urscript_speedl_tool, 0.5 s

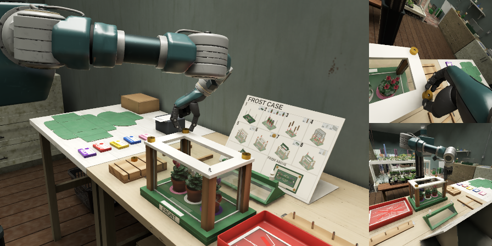R 8 351 1047, 1 100 1, -99 0 11, 22, tips 15 28 124, 24 64 125, 6 66 125, -10 43 56, -22 41 51. Base. Camera 565, 0 30 95, 100 -1 0

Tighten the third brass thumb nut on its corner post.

speedl(in_tool([-0.001, 0.001, -0.001, -0.01, 0.00, -2.21]), a=5)
rq_move(170)
set_thumb([-0.001, -0.012, 0.002])
set_index([0.000, 0.007, 0.000])
set_middle([0.000, 0.004, 0.000])
set_ring([0.001, -0.007, 0.012])
set_little([-0.001, -0.004, 0.010])
set_base([0.000, 0.000, 0.000])
